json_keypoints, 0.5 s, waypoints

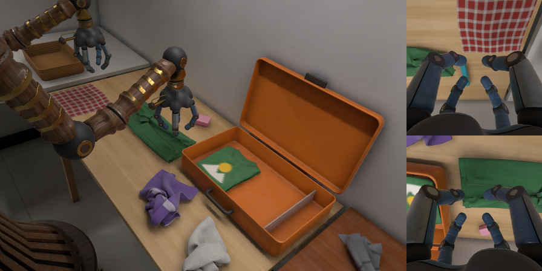R 672 -121 125, 6 0 -100, 60 80 4, 60, tips 0 -40 179, 40 0 179, 0 40 179, -39 0 179. L 557 367 197, 8 0 -100, -72 70 -6, 50, tips 0 35 179, 35 0 179, 0 -34 179, -34 0 179. Base. Camera 101 -931 850, 52 59 -61, 79 -61 8
{"right": {"points": [663.9, -120.8, 244.3, 647.8, -152.8, 123.0, 695.5, -88.7, 126.1], "thumb": [0.0, -39.8, 178.9], "index": [39.6, -0.1, 179.1], "middle": [0.0, 39.8, 178.8], "ring": [-39.4, -0.1, 178.8]}, "left": {"points": [547.2, 367.1, 316.7, 532.1, 391.7, 195.2, 581.9, 343.3, 199.1], "thumb": [0.0, 34.8, 179.1], "index": [34.9, 0.3, 179.3], "middle": [-0.3, -34.3, 178.7], "ring": [-34.5, -0.1, 179.1]}, "base": [0.0, 0.0, 0.000]}

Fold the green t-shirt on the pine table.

{"right": {"points": [681.6, -121.8, 184.4, 658.6, -154.7, 64.4, 704.1, -88.9, 64.4], "thumb": [0.0, -39.4, 178.9], "index": [39.3, -0.2, 179.0], "middle": [0.0, 39.4, 178.8], "ring": [-39.0, -0.1, 178.8]}, "left": {"points": [506.4, 464.8, 309.8, 481.1, 489.4, 189.9, 531.2, 440.8, 189.7], "thumb": [0.0, 34.4, 179.1], "index": [34.4, 0.3, 179.2], "middle": [-0.3, -34.2, 179.5], "ring": [-34.2, -0.1, 179.1]}, "base": [-0.2, 0.0, 0.000]}
